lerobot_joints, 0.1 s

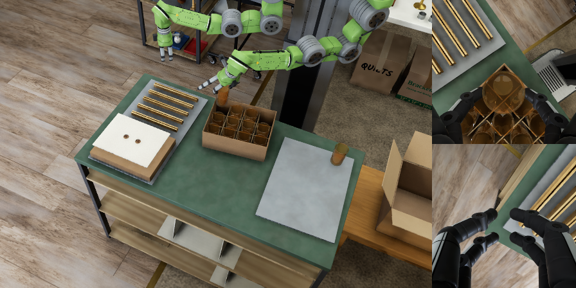R joints 66 -6 74 37 130 134 28, 268 -616 147, 0 0 -100, 81 59 0, 15, tips 19 -15 146, 18 15 147, -18 15 146, -18 -15 147. L joints -45 19 67 17 68 -120 54, 393 -269 219, -26 -37 -89, -81 59 0, 126, tips 18 98 131, 18 -104 128, -18 -34 148, -18 35 148. Torso joints 771. Base. Camera 1588 208 1482, -56 -23 -79, -42 91 3
{"right_j1.pos": 65.9, "right_j2.pos": -5.6, "right_j3.pos": 74.4, "right_j4.pos": 37.0, "right_j5.pos": 130.4, "right_j6.pos": 134.0, "right_j7.pos": 28.3, "right_grip.pos": 12, "right_thumb_x.pos": 18.7, "right_thumb_y.pos": -15.4, "right_thumb_z.pos": 146.4, "right_index_x.pos": 18.4, "right_index_y.pos": 15.4, "right_index_z.pos": 146.8, "right_middle_x.pos": -18.4, "right_middle_y.pos": 15.2, "right_middle_z.pos": 146.2, "right_ring_x.pos": -18.4, "right_ring_y.pos": -15.2, "right_ring_z.pos": 146.7, "left_j1.pos": -44.6, "left_j2.pos": 19.0, "left_j3.pos": 66.9, "left_j4.pos": 16.8, "left_j5.pos": 67.8, "left_j6.pos": -120.3, "left_j7.pos": 54.3, "left_grip.pos": 100, "left_thumb_x.pos": 18.4, "left_thumb_y.pos": 98.2, "left_thumb_z.pos": 130.8, "left_index_x.pos": 18.4, "left_index_y.pos": -103.6, "left_index_z.pos": 128.0, "left_middle_x.pos": -18.4, "left_middle_y.pos": -33.8, "left_middle_z.pos": 148.2, "left_ring_x.pos": -18.4, "left_ring_y.pos": 34.6, "left_ring_z.pos": 148.5, "t1.pos": 771.2, "forward.pos": 0.0, "left.pos": 0.0, "turn_left.pos": 0.0}

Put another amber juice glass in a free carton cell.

{"right_j1.pos": 65.9, "right_j2.pos": -5.7, "right_j3.pos": 74.4, "right_j4.pos": 37.0, "right_j5.pos": 130.4, "right_j6.pos": 134.1, "right_j7.pos": 28.3, "right_grip.pos": 12, "right_thumb_x.pos": 18.7, "right_thumb_y.pos": -15.5, "right_thumb_z.pos": 146.4, "right_index_x.pos": 18.4, "right_index_y.pos": 15.8, "right_index_z.pos": 146.8, "right_middle_x.pos": -18.4, "right_middle_y.pos": 16.0, "right_middle_z.pos": 146.2, "right_ring_x.pos": -18.4, "right_ring_y.pos": -15.3, "right_ring_z.pos": 146.7, "left_j1.pos": -44.5, "left_j2.pos": 18.9, "left_j3.pos": 66.3, "left_j4.pos": 17.0, "left_j5.pos": 67.5, "left_j6.pos": -119.8, "left_j7.pos": 53.5, "left_grip.pos": 100, "left_thumb_x.pos": 18.4, "left_thumb_y.pos": 98.5, "left_thumb_z.pos": 130.4, "left_index_x.pos": 18.4, "left_index_y.pos": -103.6, "left_index_z.pos": 128.1, "left_middle_x.pos": -18.4, "left_middle_y.pos": -18.0, "left_middle_z.pos": 145.2, "left_ring_x.pos": -18.4, "left_ring_y.pos": 19.4, "left_ring_z.pos": 146.1, "t1.pos": 771.2, "forward.pos": -0.1, "left.pos": 0.0, "turn_left.pos": 0.0}
